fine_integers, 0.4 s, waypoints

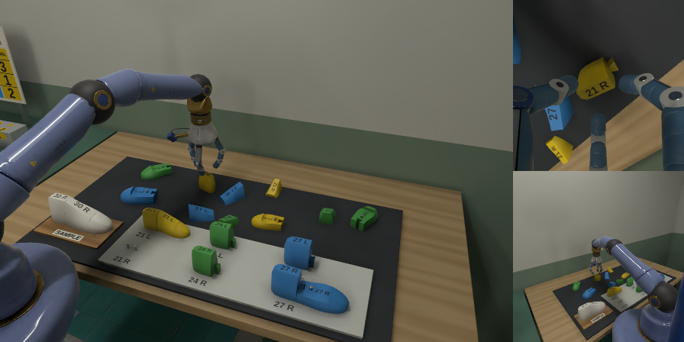R 682 -133 92, 0 0 -100, 99 17 0, 49, tips 0 -32 146, 28 16 147, -28 16 147. Base. Camera -279 -655 731, 80 29 -52, 34 -94 0
68179,-13256,9192,20208,23993,-22,4885,0,-3226,14638,2825,1609,14666,-2830,1601,14660,0,0,0

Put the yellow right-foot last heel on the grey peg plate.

68156,-13429,4912,20207,23999,-23,4003,0,-2812,14638,2325,1408,14666,-2323,1358,14660,2,6,1
